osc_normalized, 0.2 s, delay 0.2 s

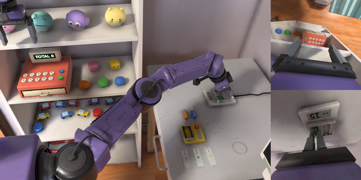R 461 -824 800, 0 -47 -88, 100 0 0, 13. L 556 -31 1078, 0 0 -100, 0 100 0, 94. Camera -250 -364 1586, 70 -7 -71, -11 -99 -1

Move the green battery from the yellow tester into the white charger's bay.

[0.001, -0.003, 0.002, 0.000, 0.000, 0.000, 0.40, 0.000, 0.000, 0.000, 0.000, 0.000, 0.000, -1.00]
